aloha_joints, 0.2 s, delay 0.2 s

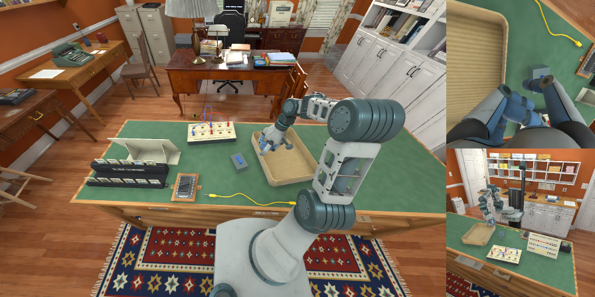R joints 50 -48 17 110 -30 55 -43, 498 -31 149, -9 29 -95, 43 87 22, 0, tips 0 20 131, 18 0 157, 0 -19 96, -18 0 157. Torso joints 581. Base. Head 1 51. Camera 17 164 752, 63 2 -77, 2 -100 0
[0.879, -0.837, 0.301, 1.918, -0.520, 0.963, -0.753, 0.00, 0.000, 0.020, 0.131, 0.018, 0.000, 0.157, 0.000, -0.019, 0.096, -0.018, 0.000, 0.157, 0.581, 0.000, 0.000, 0.000, 0.024, 0.886]

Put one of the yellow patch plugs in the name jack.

[0.949, -1.180, 0.092, 2.215, 0.024, 1.048, -1.179, 0.00, 0.000, 0.026, 0.125, 0.018, 0.000, 0.158, 0.000, -0.024, 0.097, -0.019, 0.000, 0.157, 0.581, 0.000, 0.000, 0.000, 0.022, 0.886]
